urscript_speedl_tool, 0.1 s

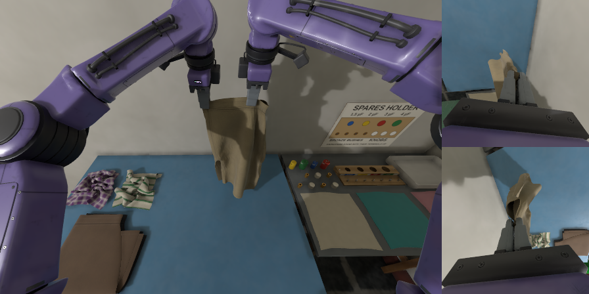R 89 232 426, 1 97 23, -9 23 -97, 6. L -48 248 439, 0 97 23, 9 -23 97, 9. Base. Head 0 45. Camera 1555, 0 71 71, 100 0 0

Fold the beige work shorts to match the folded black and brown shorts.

speedl(in_tool([-0.049, -0.154, 0.076, 0.25, -0.02, -0.15]), a=5) # right
rq_move(244) # right
speedl(in_tool([0.052, 0.131, 0.054, -0.27, 0.06, -0.10]), a=5) # left
rq_move(241) # left
set_base([0.000, 0.000, 0.00])
set_head([0.00, 0.00])
